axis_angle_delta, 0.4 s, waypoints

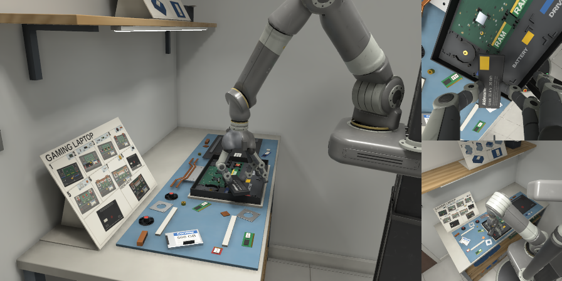R 452 152 96, 0 1 -100, -74 -67 0, 30, tips 0 -28 176, 30 95 177, 0 26 179, -30 95 176. Base. Camera 40 1160 593, 43 -84 -32, -89 -46 2

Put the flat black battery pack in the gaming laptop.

position: -1.7 -8.7 -0.7; rotation: -0.01 0.01 -1.00 25.7; gripper: 1.6; thumb: 0.0 4.6 -2.6; index: 0.0 0.0 0.0; middle: 0.0 -6.2 -4.5; ring: 0.0 0.0 0.0
base: 0.0 0.0 0.0
